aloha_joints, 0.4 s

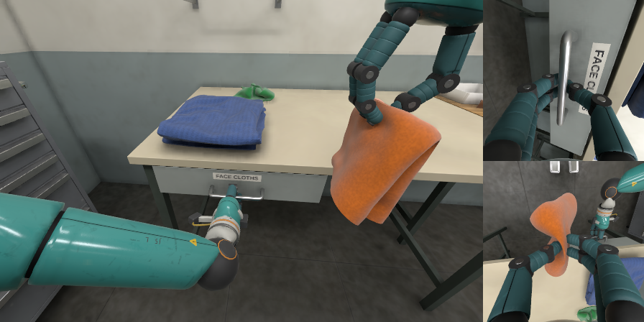R joints 92 59 -78 106 99 -79 -25, 440 -137 977, 0 11 -99, 0 99 11, 5, tips 0 -10 143, 12 11 145, -12 11 145. L joints 52 16 -92 60 -32 -62 -56, 574 65 688, 95 0 -31, 31 2 95, 0, tips 0 6 145, 12 -4 147, -12 -6 146. Torso joints 486. Base. Head 6 34. Camera 196 9 1060, 82 8 -56, 10 -99 0
[0.904, 0.283, -1.598, 1.043, -0.559, -1.087, -0.971, 0.00, 0.000, 0.006, 0.145, 0.012, -0.004, 0.147, -0.012, -0.006, 0.146, 1.605, 1.037, -1.354, 1.846, 1.722, -1.373, -0.436, 0.04, 0.000, -0.010, 0.143, 0.012, 0.011, 0.145, -0.012, 0.011, 0.145, 0.486, 0.000, 0.000, 0.000, 0.100, 0.600]

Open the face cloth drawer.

[0.903, 0.285, -1.598, 1.049, -0.560, -1.090, -0.971, 0.00, 0.000, -0.021, 0.128, 0.012, 0.019, 0.134, -0.012, 0.015, 0.135, 1.607, 1.034, -1.354, 1.844, 1.722, -1.374, -0.435, 0.00, 0.000, 0.013, 0.130, 0.012, -0.008, 0.136, -0.012, -0.007, 0.136, 0.485, 0.000, 0.000, 0.000, 0.098, 0.600]
